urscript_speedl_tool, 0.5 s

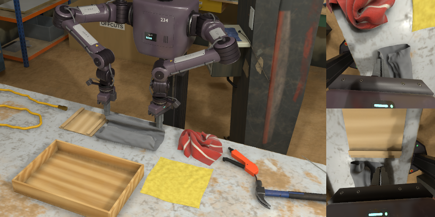R -230 1037 1627, 0 100 0, 28 0 96, 3. L 19 1038 1535, 1 100 1, -63 1 -78, 2. Base. Camera 1114, 2 53 85, 100 -3 0

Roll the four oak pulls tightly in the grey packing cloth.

speedl(in_tool([0.008, -0.081, -0.043, 0.00, 0.00, 0.12]), a=5) # right
rq_move(244) # right
speedl(in_tool([0.022, 0.077, -0.044, 0.00, 0.00, -0.58]), a=5) # left
rq_move(247) # left
set_base([0.000, 0.000, 0.000])
